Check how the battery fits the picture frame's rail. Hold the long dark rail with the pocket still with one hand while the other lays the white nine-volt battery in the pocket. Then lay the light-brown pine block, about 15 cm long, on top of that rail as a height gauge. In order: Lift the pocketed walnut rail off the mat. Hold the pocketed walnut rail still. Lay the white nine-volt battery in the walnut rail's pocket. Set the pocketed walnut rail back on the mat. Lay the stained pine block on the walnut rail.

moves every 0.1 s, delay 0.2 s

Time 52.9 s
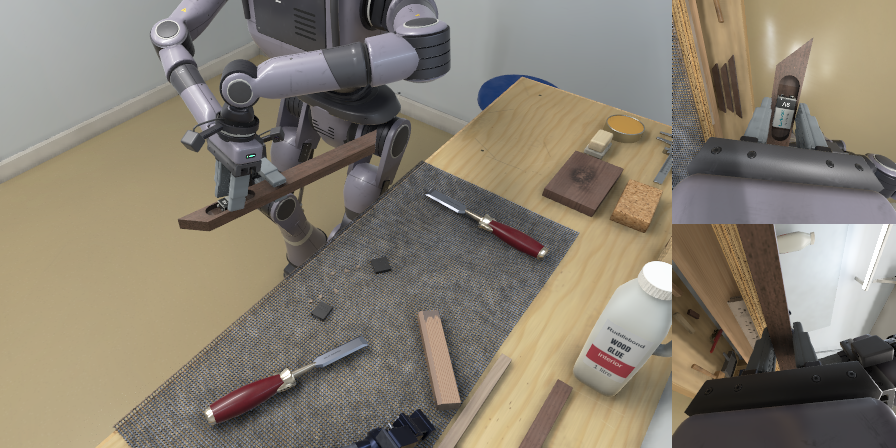C544 R473659434561500420502400501027e405633535 L451654422479597484438500579036e533594442

L515482512502500497500
L524488519504500495500
L533495526506500494500
L539500531507500492500
L542501533507500492500e526498504
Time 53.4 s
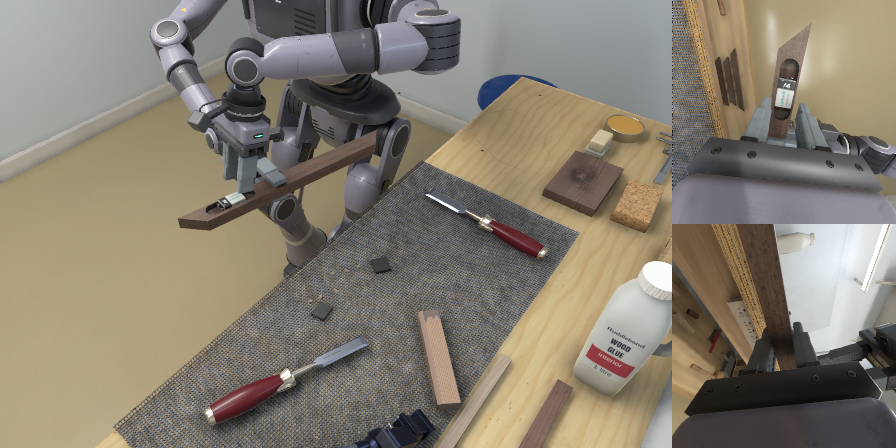C544 R473659433561500421502400502027e405633535 L459646428485598488438500579039e541590443

L538501531506500492500e524497505
L532501526505500493500e519499504
L522504518504500495500
L512509510503500497500
L505515504
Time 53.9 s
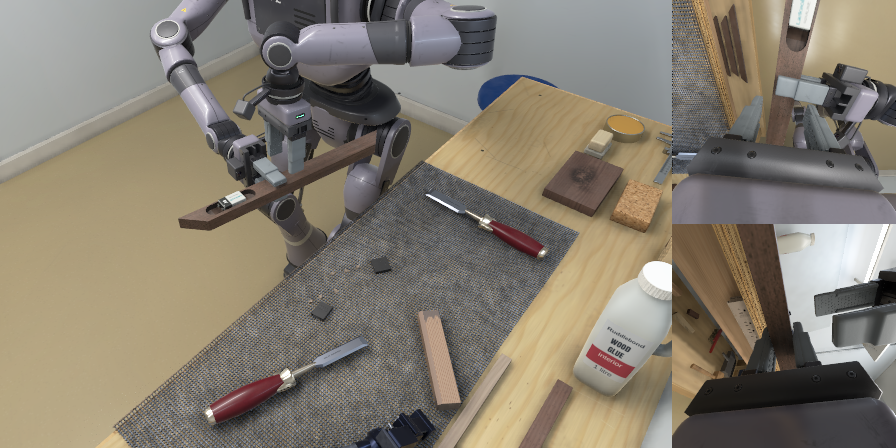C544 R473658433561500421502400502027e405632535 L478646443498600498439500579058e552590445

L502519501
L501521500
L500520500
L499516500
L500511500
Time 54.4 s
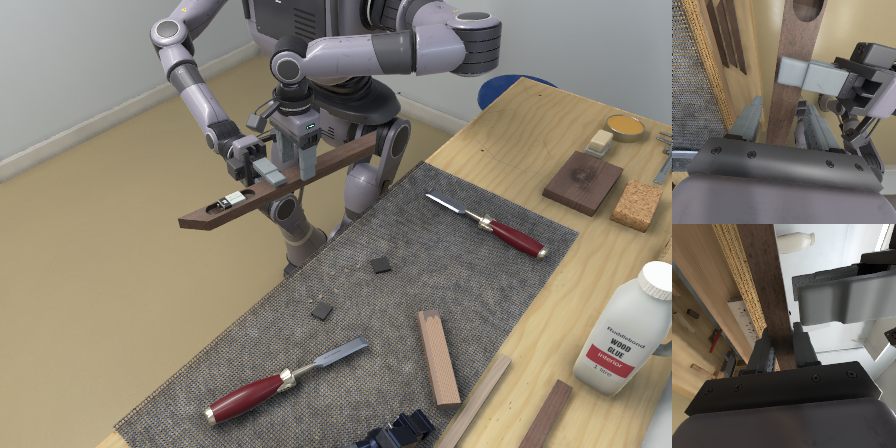C544 R473659433561500421502400501027e405633535 L480654445500600500439500579058e553593445

L500506500
hold
hold
L500499500500500500460
L500499500500500500460
